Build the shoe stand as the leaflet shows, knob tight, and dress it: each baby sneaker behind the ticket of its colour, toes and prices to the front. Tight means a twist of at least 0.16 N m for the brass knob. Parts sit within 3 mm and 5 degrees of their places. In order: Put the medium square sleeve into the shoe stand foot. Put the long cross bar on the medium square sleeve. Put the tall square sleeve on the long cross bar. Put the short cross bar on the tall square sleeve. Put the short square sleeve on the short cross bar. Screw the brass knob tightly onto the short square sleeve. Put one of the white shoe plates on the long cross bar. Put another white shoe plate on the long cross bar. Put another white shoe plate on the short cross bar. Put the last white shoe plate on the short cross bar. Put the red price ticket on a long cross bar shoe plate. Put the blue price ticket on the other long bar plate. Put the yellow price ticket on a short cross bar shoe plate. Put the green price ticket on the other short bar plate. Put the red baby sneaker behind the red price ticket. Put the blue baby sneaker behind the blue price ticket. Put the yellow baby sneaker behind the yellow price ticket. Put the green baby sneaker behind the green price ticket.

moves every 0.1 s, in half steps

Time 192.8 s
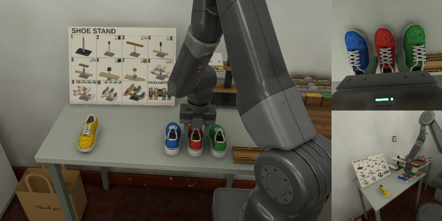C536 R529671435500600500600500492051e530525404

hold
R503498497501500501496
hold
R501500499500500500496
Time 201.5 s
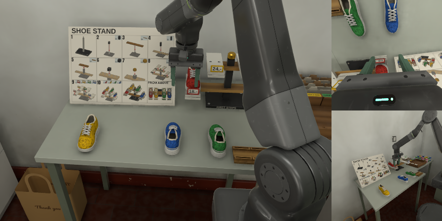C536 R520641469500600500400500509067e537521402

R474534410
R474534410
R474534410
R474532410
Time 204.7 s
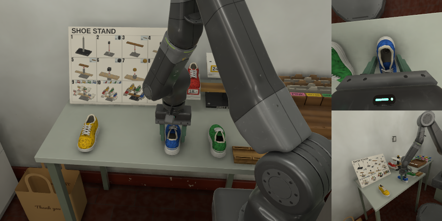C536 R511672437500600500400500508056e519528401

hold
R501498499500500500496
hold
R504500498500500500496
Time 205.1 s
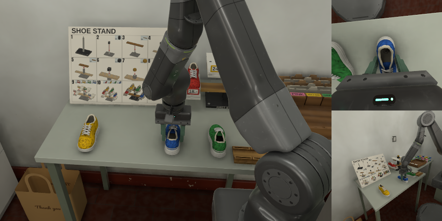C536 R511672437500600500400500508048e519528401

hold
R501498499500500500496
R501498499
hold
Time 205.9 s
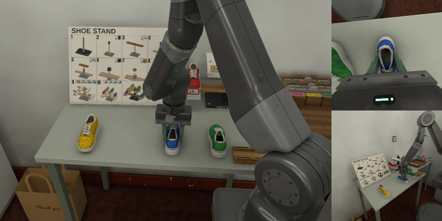C536 R511672437500600501400500508041e519528401

R501498499500500500506
R501496499
R501482499500500500506
R503462500
R503434500
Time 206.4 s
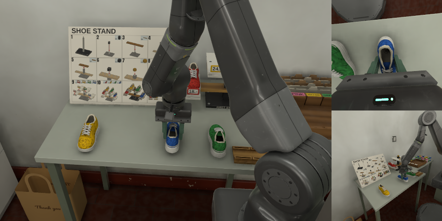C536 R511668437500600500400500508040e521525399

R501410499
R500396497500500500506
R501394499500502500500
R509394503500506500500
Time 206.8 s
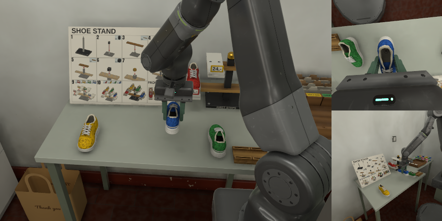C536 R511650437500600501400500508040e532513386

R516396509500514500500
R530404520500530500500
R546418529500544500500
R558438537499556501500
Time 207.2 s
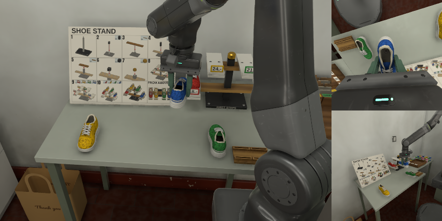C536 R515628440500600501403500525040e543506376

R564456543500562500500
R565472544499566499500
R565482544500566500500
R565486544501566499500
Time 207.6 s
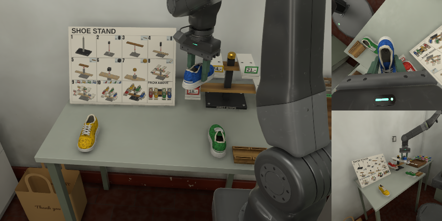C536 R531619451499600500430499572040e549506378

R565488544501564499500
R565488544500564500500
R565490544500566500500
R564488543500566500500
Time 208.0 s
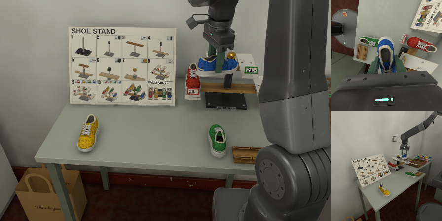C536 R543617460500600500467500594040e553507384

R564488543500564500500
R565488541500566500500
R565488541500566500500
R564488543500564500500
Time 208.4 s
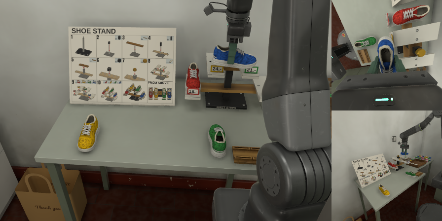C536 R559614471500600500524500597040e558510390

R565488544501564499500
R564488543500566497500
R564488543500566500500
R564488543500566500500
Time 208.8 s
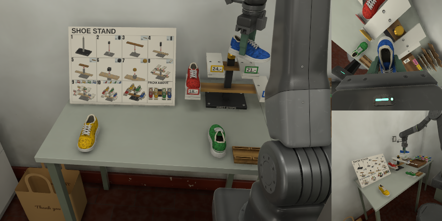C536 R573612481500600500568500574040e563514398

R565488541500566500500
R565490541500564500500
R564494543501564499500
R561506543501564499500
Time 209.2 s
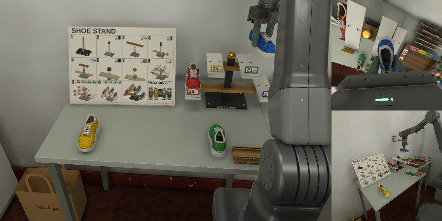C536 R588610491500600500595500532040e568519407

R559522539500562500500
R548546531500548500500
R532564521501532499500
R515572511503518500500
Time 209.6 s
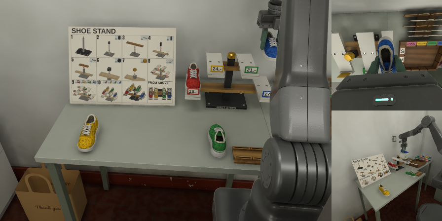C536 R598620499500600499600500495040e573527416

R504572501
R501572499500502500500
R500572497
R500572497
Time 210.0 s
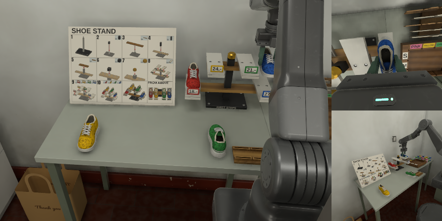C536 R599634499500600500600500492040e574533422

R499564499
R499548499
R500530497
R500512497
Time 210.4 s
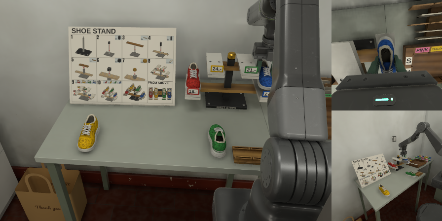C536 R599648499500600500600500492040e575537426

hold
hold
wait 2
R499506499
R500514497499500501500
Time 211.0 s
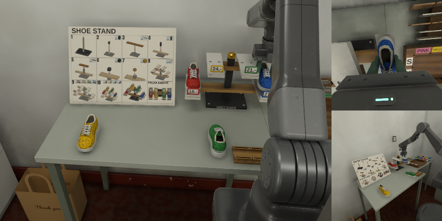C536 R599649499500600500600500492040e575538426

R500514497
R500508497
R499504499
R499504499
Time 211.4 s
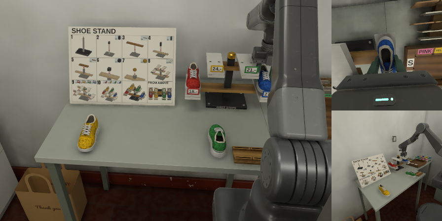C536 R599652499499600499600501492040e575539428

hold
R500500497
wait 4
R499498499500500500515
hold
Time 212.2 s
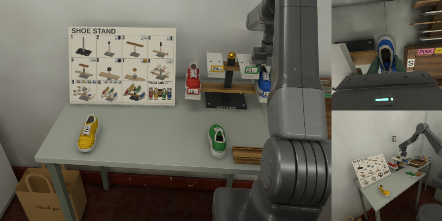C536 R599652499499600499600501492040e575539428

hold
R501498499
hold
hold
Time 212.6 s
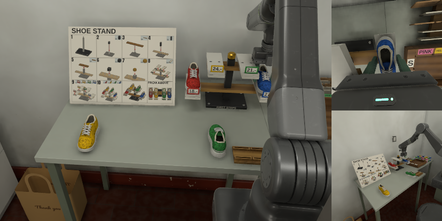C536 R599652499499600499600501492055e575539428

R499490499
R499474499
R500456497
R500442497
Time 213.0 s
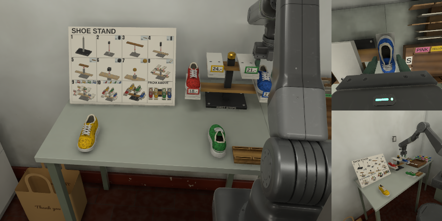C536 R599647499499600499600501492055e575537426

R500428497
R499410499
R499398499
R499392499
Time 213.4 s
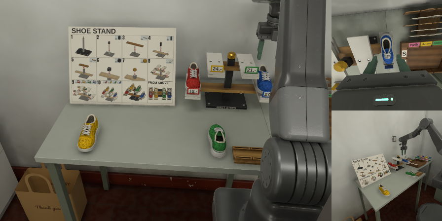C536 R599625499499600499600501492055e574530419

R494392497
R487394493
R464408486500500500513
R434434477
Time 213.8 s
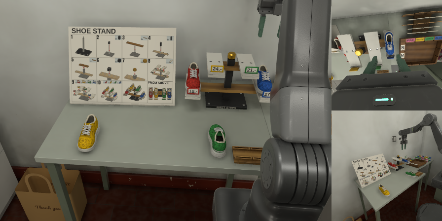C536 R593604497499600499600501492055e572523412

R413466471
R404500465
R401522465
R401532465
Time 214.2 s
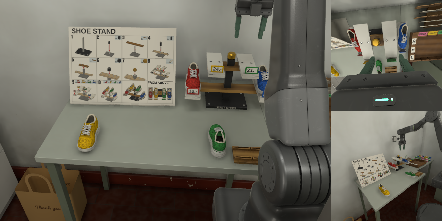C536 R575604491500600499600500492068e563517404

R404534465
R404534465
R404534465
R404534465
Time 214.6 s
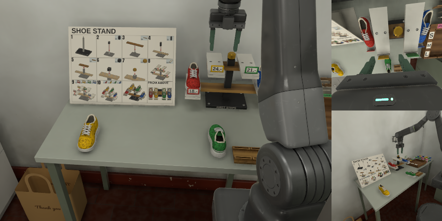C536 R551613483500600499600500492068e554515400

R404532465
R404532465
R404534465501500501500
R404534465
